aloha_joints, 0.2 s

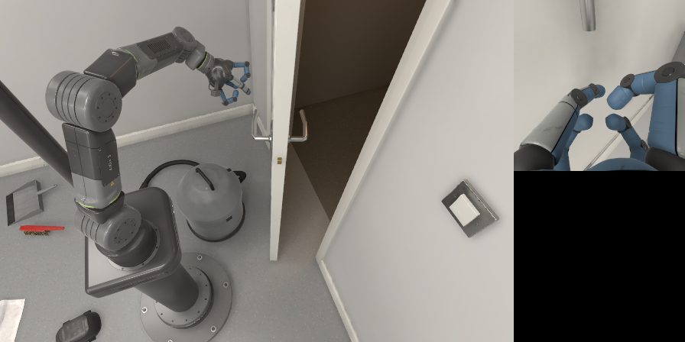R joints -43 17 11 96 125 -62 142, 487 322 1033, 68 -22 -69, -24 83 -50, 7, tips 0 0 146, 23 0 108, 0 23 108, -23 0 108. Camera 306 -423 1719, 14 53 -84, 95 -30 -3
[-0.743, 0.295, 0.195, 1.681, 2.189, -1.084, 2.474, 0.04, 0.000, 0.000, 0.146, 0.023, 0.000, 0.108, 0.000, 0.023, 0.108, -0.023, 0.000, 0.108]

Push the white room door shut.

[-0.740, 0.196, 0.170, 1.692, 2.124, -1.135, 2.516, 0.04, 0.000, 0.000, 0.146, 0.023, 0.000, 0.108, 0.000, 0.023, 0.108, -0.023, 0.000, 0.109]
